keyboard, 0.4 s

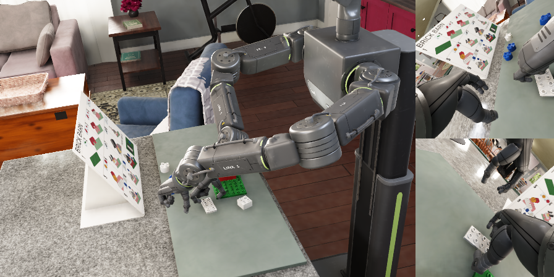R -73 819 1054, 1 100 1, -95 1 -32, 32, tips 13 7 94, 13 67 91, 5 37 63, -8 34 55, -18 33 50. L -154 762 968, 0 100 0, 81 0 -59, 45, tips 13 -11 105, 20 -68 105, 5 -68 105, -9 -34 55, -18 -33 50. Base. Camera 853, -5 50 87, 100 9 0

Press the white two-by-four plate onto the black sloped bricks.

R> f11 x18 thumb 2 13 -2 index 1 -10 0
